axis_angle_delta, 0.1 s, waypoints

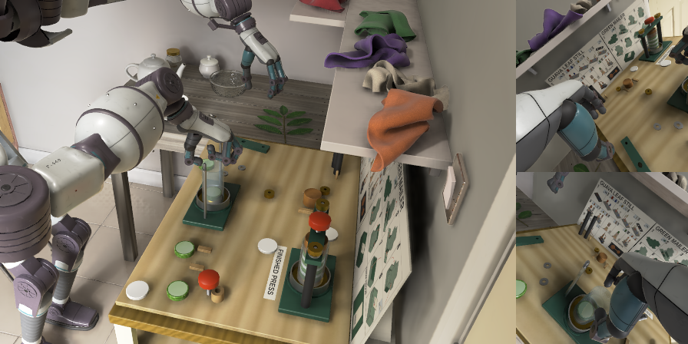R 624 29 147, 2 0 -100, 96 29 2, 31, tips 24 23 134, 24 93 136, 8 55 84. L 667 343 231, 2 0 -100, -95 31 -2, 63, tips 21 -16 153, 34 -100 155, 9 -99 155. Base. Camera 936 -907 841, -16 80 -58, 97 24 6

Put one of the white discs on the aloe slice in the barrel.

right position: 0.0 0.0 0.0; gripper: 3.1; thumb: 0.0 0.0 0.0; index: 0.0 0.0 0.0; middle: 0.0 -0.1 0.5
left position: -0.1 0.0 0.0; rotation: -0.08 -0.07 0.99 0.2; gripper: 6.3; thumb: 0.0 0.1 0.0; index: 0.0 0.0 0.0; middle: 0.0 0.0 0.0
base: 0.0 0.0 0.0
